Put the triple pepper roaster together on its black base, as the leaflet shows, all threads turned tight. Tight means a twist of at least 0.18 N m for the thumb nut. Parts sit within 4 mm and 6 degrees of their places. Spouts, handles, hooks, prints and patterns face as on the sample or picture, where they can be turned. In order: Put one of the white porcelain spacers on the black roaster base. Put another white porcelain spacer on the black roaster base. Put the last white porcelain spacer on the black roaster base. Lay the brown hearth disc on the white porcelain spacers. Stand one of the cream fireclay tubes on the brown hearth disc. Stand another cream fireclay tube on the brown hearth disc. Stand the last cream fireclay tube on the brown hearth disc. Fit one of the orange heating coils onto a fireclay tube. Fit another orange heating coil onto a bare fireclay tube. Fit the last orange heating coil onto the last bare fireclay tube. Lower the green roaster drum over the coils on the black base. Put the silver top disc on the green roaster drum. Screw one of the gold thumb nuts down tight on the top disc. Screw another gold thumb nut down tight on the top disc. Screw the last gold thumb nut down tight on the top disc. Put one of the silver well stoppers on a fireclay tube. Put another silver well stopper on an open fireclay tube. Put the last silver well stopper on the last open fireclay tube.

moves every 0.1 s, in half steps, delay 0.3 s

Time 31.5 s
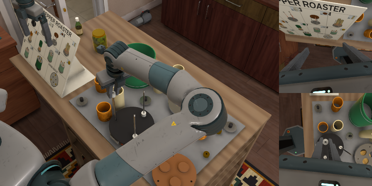C548 R474708436485596523584500554020e542636358 L389690501500600500585500447128e314616460

R500582498e512536518
R500586498e508540523
R499588496e508544523
R501588496e508546523
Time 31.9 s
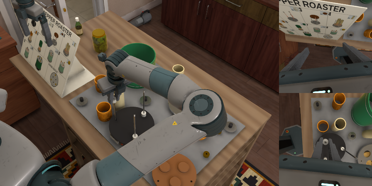C548 R474718436485596523584500554020e543640360 L389690501500600500585500447128e314616460

R499588496e510550522
R500586498e510550522
R499574496e506544521
R499560496
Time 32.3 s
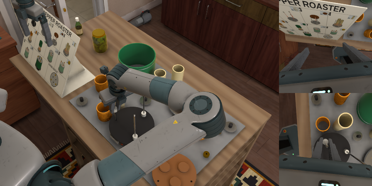C548 R474733436485596523584500554020e544646364 L389690501500600500585500447128e314617460

R499542496
R500528498
R500514498
hold
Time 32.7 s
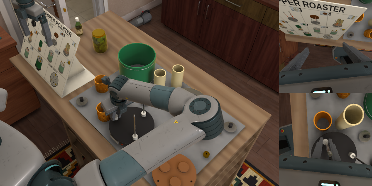C548 R474746436485596523584500554020e545654367 L389690501500600500585500447128e314616460

hold
hold
R500498498500500500539
hold
hold
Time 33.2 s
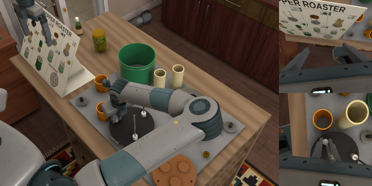C548 R474749436485596523584500554020e546657368 L389690501500600500585500447128e314616460

hold
R500490498
R500474498
R503442495
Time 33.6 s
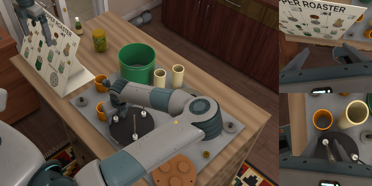C548 R474749436485596523584500554059e546657368 L389690501500600500585500447128e314616460

R507406493e496446468
R513376485e495432454
R523356479e497428440
R540352466498500498500
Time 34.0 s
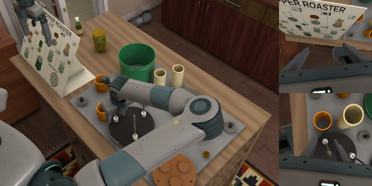C548 R474743436485596523584500554059e545654367 L389690501500600500585500447128e314616460

R558360452495502497500
R577378436491502496500
R595402421489502494500
R610430407488502492500e523500388
